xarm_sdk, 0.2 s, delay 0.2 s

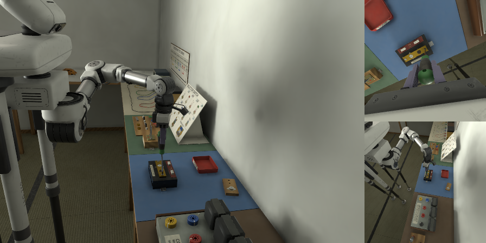R 588 106 225, 1 0 -100, -17 -99 0, 31. Base. Camera 491 -907 709, 16 92 -37, 99 -14 7
arm.set_servo_cartesian([587.6, 105.6, 225.0, 179.8, -0.7, -9.7])
arm.set_gripper_position(241)
base.move(0.0, 0.0, 0.0)

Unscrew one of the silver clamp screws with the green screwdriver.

arm.set_servo_cartesian([589.7, 104.4, 223.1, 178.8, -0.1, 42.7])
arm.set_gripper_position(168)
base.move(-0.1, 0.0, 0.0)
